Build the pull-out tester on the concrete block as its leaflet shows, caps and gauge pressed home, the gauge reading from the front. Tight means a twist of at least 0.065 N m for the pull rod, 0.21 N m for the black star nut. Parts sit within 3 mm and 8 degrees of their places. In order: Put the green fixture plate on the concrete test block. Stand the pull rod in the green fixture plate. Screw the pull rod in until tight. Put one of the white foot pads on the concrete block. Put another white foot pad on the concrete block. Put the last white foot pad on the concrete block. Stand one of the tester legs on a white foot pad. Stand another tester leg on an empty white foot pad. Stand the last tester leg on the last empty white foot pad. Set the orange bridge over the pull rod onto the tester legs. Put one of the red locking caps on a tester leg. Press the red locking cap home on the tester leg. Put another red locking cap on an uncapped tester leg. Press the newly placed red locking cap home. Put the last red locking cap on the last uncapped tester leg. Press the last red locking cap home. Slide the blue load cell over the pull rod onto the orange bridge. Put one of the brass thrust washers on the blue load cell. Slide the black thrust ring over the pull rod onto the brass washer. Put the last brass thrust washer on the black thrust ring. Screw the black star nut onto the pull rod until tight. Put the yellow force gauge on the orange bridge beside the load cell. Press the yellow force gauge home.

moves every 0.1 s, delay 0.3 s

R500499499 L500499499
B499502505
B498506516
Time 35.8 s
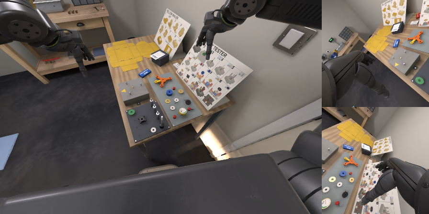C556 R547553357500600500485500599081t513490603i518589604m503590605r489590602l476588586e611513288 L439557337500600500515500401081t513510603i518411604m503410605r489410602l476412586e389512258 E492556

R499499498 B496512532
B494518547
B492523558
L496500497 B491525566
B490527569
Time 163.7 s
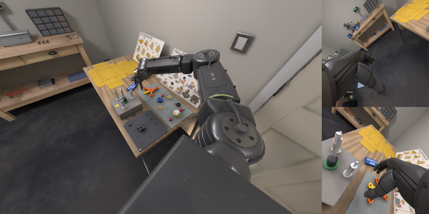C549 R471613403500600501445499584060t512503605i520575605m506575605r492534555l482533550e548548349 L388559268500600500575500433081t513510603i518411604m503410605r489410602l476412586e400515176 E452549

R531531541500506500500
R525528534501505500500
R517526522501504500500
R509519511
hold
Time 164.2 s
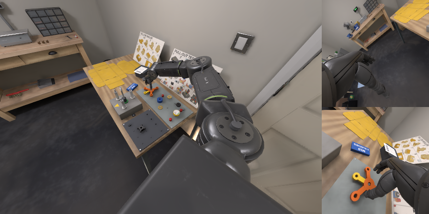C549 R484627421500600499453500588060t512503605i520575605m506575605r492534555l482533550e544556349 L388559268500600500575500433081t513510603i518411604m503410605r489410602l476412586e400515176 E452549

R501503500
R500500499
hold
hold
R499508498
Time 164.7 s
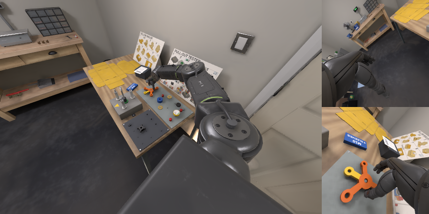C549 R487632425500600500455500589060t512503605i520575605m506575605r492534555l482533550e541559349 L388559268500600500575500433081t513510603i518411604m503410605r489410602l476412586e400515176 E452549

R498517497t500502500i500497500m500497500
R498521497t500504500i500495500m500495500
R499517498t500504500i500495500m500495500
R500510499t500504500i500495500m500495500
Rt500504500i500495500m500495500
Rt500504500i500495500m500495500
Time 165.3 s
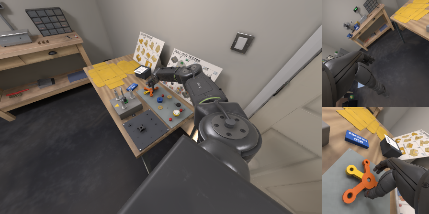C549 R486637424500600500454500589054t512505605i520572605m506572606r492534555l482533550e538563349 L388559268500600500575500433081t513510603i518411604m503410605r489410602l476412586e400515176 E452549

R500499498t500504500i500495500m500494500
Rt500504500i500499500m500494500
Rt500500499i500501500m500494500
Rt500499500m500497500
Rt501509499i500495499m500496498r500500499
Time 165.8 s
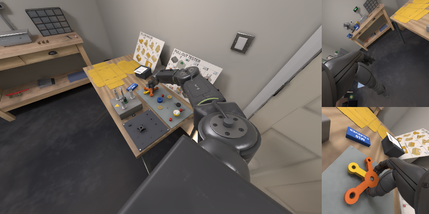C549 R486639424500600500455500589042t512510605i520566605m505564606r492534555l482533550e537564348 L388559268500600500575500433081t513510603i518411604m503410605r489410602l476412586e400515176 E452549

Rt501518498i499490499m500492497r500500497l500500498
Rt502524496i499488498m499489496
Rl501500498
Rt502523495i499487498m499487496r500500498l501500498
R500498498m500488496r500500498
Rr500500498l500500498
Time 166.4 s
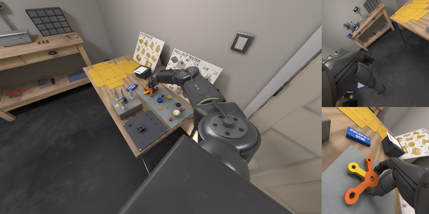C549 R486639424500600500455500589038t512512604i520564605m505561605r492534553l482533548e537564348 L388559268500600500575500433081t513510603i518411604m503410605r489410602l476412586e400515176 E452549

hold
Rr500500498l500500498
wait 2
R500491498r500501498l500501499
R500484498
R500472498e507481503
R501462497e511477504
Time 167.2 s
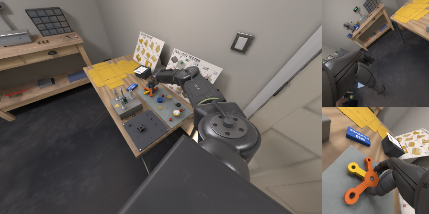C549 R486639424500600500455500589037t512512604i520564605m505560605r492534549l482533544e537564348 L388559268500600500575500433081t513510603i518411604m503410605r489410602l476412586e400515176 E452549

R501449497
R500439497t502523495m500489497r499501499l500501499
R495434493
R488435487499499500500
R477446475499498500500
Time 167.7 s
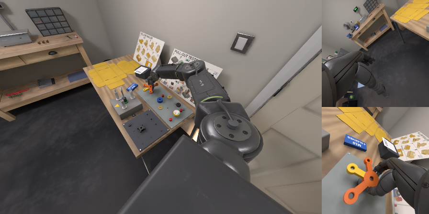C549 R486626424500600501455500589037t512512604i520564606m505560605r492535548l482534544e544554349 L388559268500600500575500433081t513510603i518411604m503410605r489410602l476412586e400515176 E452549

R466459464e501481499
R457469457500498500500e493482500
R453474453500498500500
R452477452500497500500
R453478452
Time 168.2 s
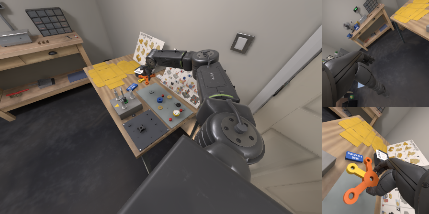C549 R478603416500600500453500588037t512512604i520564606m505560605r491535547l482535543e547545349 L388559268500600500575500433081t513510603i518411604m503410605r489410602l476412586e400515176 E452549

R453477452500497501500
R454478453e472487500
R455482455500498500500e468488499
R459489459499498500500e469490498
R471501470
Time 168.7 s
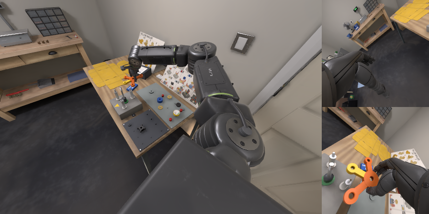C549 R457594396500600501450499587037t512512604i520564606m505560605r491535547l482535543e540540350 L388559268500600500575500433081t513510603i518411604m503410605r489410602l476412586e400514176 E452549

R484511482
R494512492
hold
R501502499
hold
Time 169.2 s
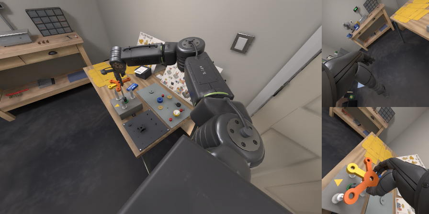C549 R444593383500600500449500586037t512512604i520564606m505560605r491535547l482535543e531539349 L388559268500600500575500433081t513510603i518411604m503410605r489410602l476412586e401515176 E452549

hold
hold
hold
hold
R502499500
hold
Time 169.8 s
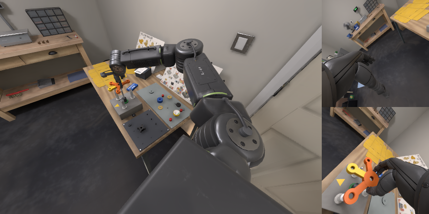C549 R444594383500600500449500586037t512512604i520564606m505560605r491535547l482535543e531539349 L388559268500600500575500433081t513510603i518411604m503410605r489410602l476412586e400515176 E452549

hold
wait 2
R501502500499500503500
R502506501498500505500
R502509501
R502511500t503523495i498487497m500490497r500501500
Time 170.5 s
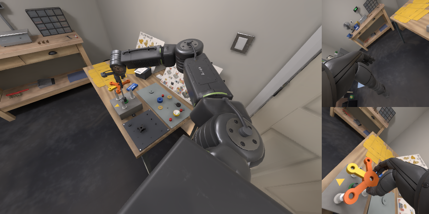C549 R444595383499600499449500586037t512512604i520564606m505560605r491535547l482535543e531539349 L388559268500600500575500433081t513510603i518411604m503410605r489410602l476412586e400515176 E452549

R501514499
R501516499
R501519499
R501519499
R501519499
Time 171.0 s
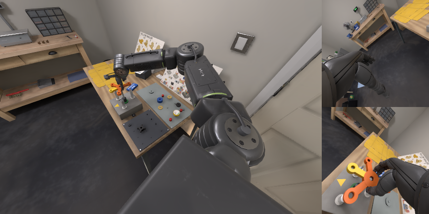C549 R444600384495600498449500586037t513512605i520564605m505560605r491536547l482535543e532542350 L388559268500600500575500433081t513510603i518411604m503410605r489410602l476412586e400515176 E452549

R501519499
R500517499
R500515499t501518496i499490498m500493498e493505500
Rt500506500i500497500m500498500
Rt500499500i500501500m500501500
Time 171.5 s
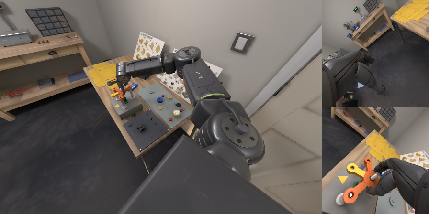C549 R444609384496600498448500586037t513512605i520564605m505560605r491536547l482535543e531546350 L388559268500600500575500433081t513510603i518411604m503410605r489410602l476412586e400515176 E452549

R501500499t500499500i500501500m500501500
Rt500499500i500502500m500502500
Rt500498500i500502500m500502500
Rt500495500i500505500m500507500r500499501l500500501
Rt500494500i500507500m500511500
Rt500497500r500498505l500498504
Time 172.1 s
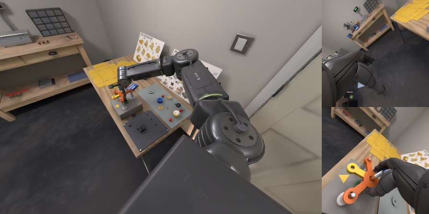C549 R444612384495600498449499586043t513509605i520566606m505563606r491536547l482535543e530547350 L388560268500600500575500433081t513510603i518411604m503410605r489410602l476412586e400515176 E452549

Rr500499504l501497504
Rl501499504
Rr500500502l501500503
Rt500501500
Rr500500502
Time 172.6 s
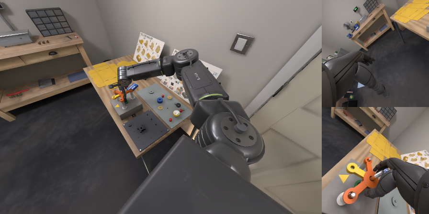C549 R444612384495600498449500586056t513505605i520573606m505574606r491534552l482533548e530547350 L388560268500600500575500433081t513510603i518411604m503410605r489410602l476412586e400515176 E452549

Rr500500502l500500501
hold
Rr500500502
R501494499r500500501
R501485499
R505475500t500505500i500495500m500494500
R512468503500501500500t500510500i500490500m500489500
R525475509500503500500t500511500i500489500m500489500
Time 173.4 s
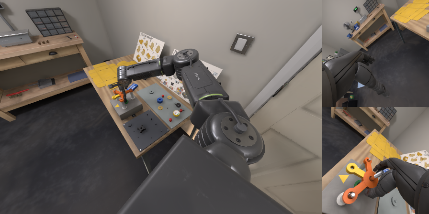C549 R444610384495600498449499586056t513505605i520573606m505574606r492534555l482533550e531547350 L388560268500600500575500433081t513510603i518411604m503410605r489410602l476412586e400515176 E452549

R540492515500504499500t500505500i500498500m500498499
R551508520500505499500t500499500i500498500m500498500e535502499
R556518522501505499500t500499500m500499500
R558520522501506499500t500508499i500493499m500494499r500500499
R558520522501506499500t500502500i500498500m500498500r500499500
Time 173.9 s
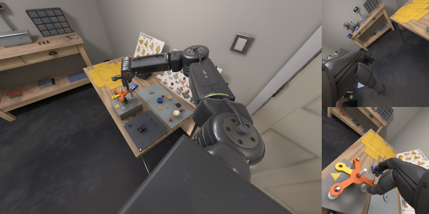C549 R455604388496600498452500588037t513515605i520564606m505564605r492534555l482533550e541544350 L388560268500600500575500433081t513510603i518411604m503410605r489410602l476412586e400515176 E452548

R558520521500506498500t500505499i500497499m500497499r500499500
R557521521500506498500t500499500i500501500m500501500r500500501
R557521522500506498500i500501500
R557520522501506499500
R557521522501505499500
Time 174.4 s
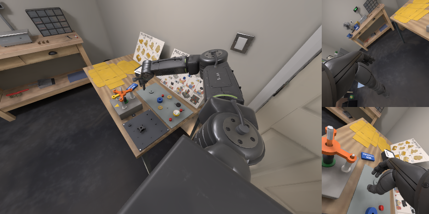C549 R480612398497600499460500591028t513519604i520559605m505560605r492533555l482533550e558547347 L388559268500600500575500433081t513510603i518411604m503410605r489410602l476412586e400515176 E452549

R556522521501505498500
R548525518501505498500
R537530513e504504499
R523531508
R512528504500501500500
